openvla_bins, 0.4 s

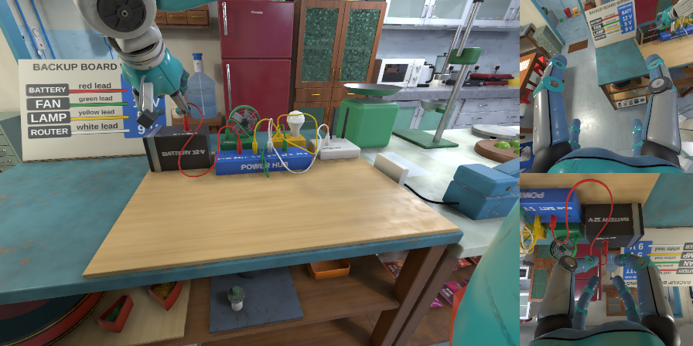R -171 -136 413, -12 20 97, -76 -65 4, 34, tips 0 -24 123, 24 0 123, 0 23 123, -23 0 123. L -448 -66 -212, -15 4 99, 82 -56 15, 126, tips 0 73 123, 73 0 123, 0 -73 123, -73 0 123. Base. Head -44 28. Camera 271, 0 -88 -47

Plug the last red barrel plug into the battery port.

done
